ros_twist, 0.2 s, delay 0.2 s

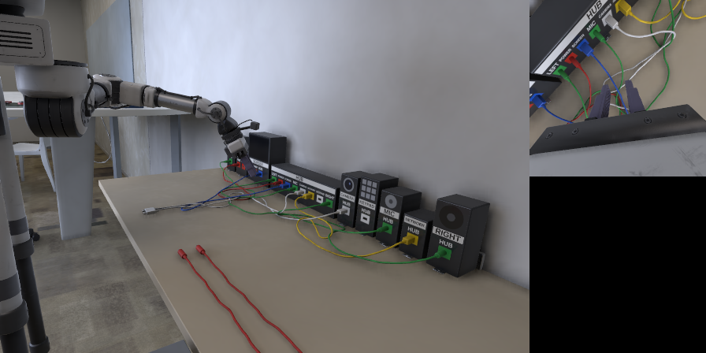R 780 62 109, 42 -27 -86, -54 -84 0, 28. Base. Camera 215 -871 380, 53 81 -25, 84 -54 4

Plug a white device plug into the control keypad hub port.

twist: {linear: {x: -0.149, y: 0.012, z: 0.006}, angular: {x: 0.02, y: -0.02, z: -1.37}}
gripper: {position: 0.028}
cmd_vel: {linear: {x: 0.000, y: 0.000}, angular: {z: 0.00}}
